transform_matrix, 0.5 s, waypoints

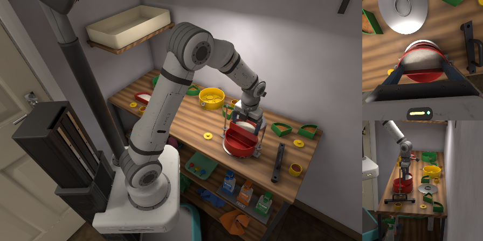R 474 271 116, 0 0 -100, 72 -70 0, 102. Base. Camera 236 -379 810, -5 72 -70, 100 0 -7
matrix: 0.696 0.718 -0.004 0.474 0.718 -0.696 -0.001 0.271 -0.004 -0.002 -1.000 0.116; gripper: 0.102
base: 0.000 0.000 0.000

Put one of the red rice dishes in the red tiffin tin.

matrix: 0.695 0.719 -0.006 0.474 0.719 -0.695 0.001 0.270 -0.004 -0.005 -1.000 0.110; gripper: 0.103
